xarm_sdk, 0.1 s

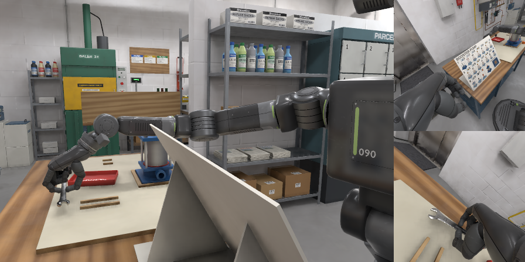R 633 -570 45, 11 -1 -99, 98 -14 11, 2, tips 18 34 106, 19 58 108, 7 44 64, -10 42 57, -22 41 52. L 360 330 343, -22 -31 -93, -82 58 0, 14, tips 15 -32 125, 24 -62 125, 6 -61 125, -10 -40 66, -21 -39 59. Base. Camera 728 248 343, -54 -82 -16, -83 55 1
right.set_servo_cartesian([632.7, -570.1, 44.9, 173.8, -0.1, 82.0])
right.set_gripper_position(15)
right.move_thumb(18.2, 34.4, 105.5)
right.move_index(18.6, 57.9, 107.9)
right.move_middle(6.7, 44.2, 64.3)
right.move_ring(-9.7, 41.6, 57.5)
right.move_little(-21.6, 41.2, 52.5)
left.set_servo_cartesian([360.5, 329.9, 343.4, 180.0, -22.1, -125.1])
left.set_gripper_position(128)
left.move_thumb(14.7, -32.1, 124.5)
left.move_index(23.7, -61.6, 125.3)
left.move_middle(5.8, -61.4, 124.9)
left.move_ring(-9.5, -39.9, 65.5)
left.move_little(-21.5, -38.6, 59.3)
base.move(0.0, 0.0, 0.0)

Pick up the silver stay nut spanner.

right.set_servo_cartesian([624.5, -557.1, 56.5, 173.9, -0.1, 83.5])
right.set_gripper_position(3)
right.move_thumb(18.2, 35.9, 104.3)
right.move_index(19.3, 53.8, 105.8)
right.move_middle(6.7, 44.2, 64.2)
right.move_ring(-9.7, 41.7, 57.2)
right.move_little(-21.3, 41.3, 52.5)
left.set_servo_cartesian([360.5, 329.7, 343.5, 180.0, -22.1, -125.2])
left.set_gripper_position(130)
left.move_thumb(14.8, -31.8, 124.6)
left.move_middle(5.8, -61.5, 125.0)
left.move_ring(-9.5, -39.9, 65.6)
left.move_little(-21.3, -38.6, 59.4)
base.move(0.0, 0.2, 0.0)
